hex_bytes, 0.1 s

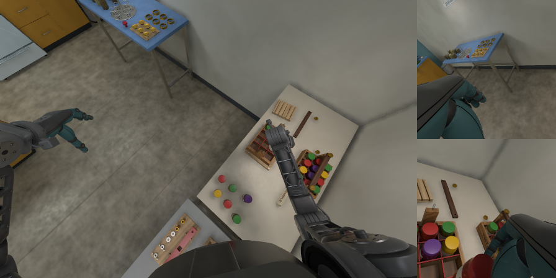R 384 733 230, 0 100 -1, 100 0 8, 25, tips 15 18 125, 16 70 125, 6 45 62, -10 43 56. L -411 431 178, 0 100 0, 18 0 -98, 96, tips 15 12 123, 21 -106 124, 4 -106 125, -13 -107 122. Base. Camera 1782, 0 94 34, 100 0 0

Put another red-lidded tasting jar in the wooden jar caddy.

91383D81B800800800E58800800800800800800800800800800800800800800800800800800000800800800800800800800800800800800800800800800
